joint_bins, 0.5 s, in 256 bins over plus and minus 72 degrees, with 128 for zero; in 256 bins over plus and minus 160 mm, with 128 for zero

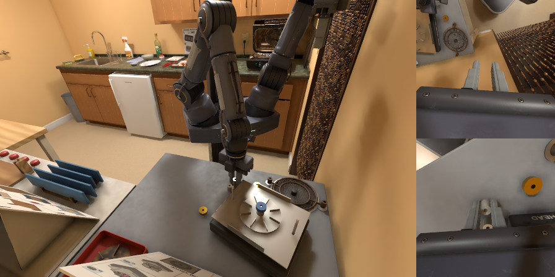R joints -38 52 -32 111 11 28 57, 419 -109 15, 0 0 -100, 79 61 0, 17. L joints -25 6 6 78 -19 105 66, 362 160 442, 0 0 -100, -61 79 0, 20. Torso joints 570. Base. Camera 884 -286 539, -82 15 -56, 22 97 -6

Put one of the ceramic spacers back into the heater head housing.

119 117 121 128 124 141 131 0 128 128 128 128 128 128 128 45 128 128 128 128
